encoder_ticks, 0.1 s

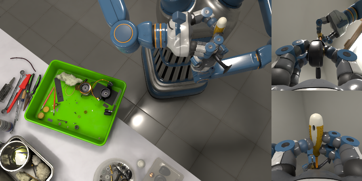R joints -97 -31 -96 104 51 69 -6, 428 -174 460, 16 98 14, 98 -14 -15, 11, tips 0 -17 107, 16 17 109, -15 16 108. L joints 11 93 50 97 83 99 159, 402 -133 312, 5 -18 98, 35 -92 -19, 23, tips 0 23 115, 15 -22 117, -15 -22 117. Torso joints 85. Camera 687 -402 901, -31 4 -95, 14 99 0
941,1695,952,3228,2627,2835,1976,11,0,-17,107,16,17,109,-15,16,108,2176,3111,2615,3154,2989,3170,3862,23,0,23,115,15,-22,117,-15,-22,117,85

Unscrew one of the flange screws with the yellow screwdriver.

941,1696,953,3228,2626,2835,1976,0,0,-7,99,16,9,103,-15,9,105,2176,3111,2615,3155,2989,3170,3860,7,0,7,106,6,-10,111,-5,-9,110,85
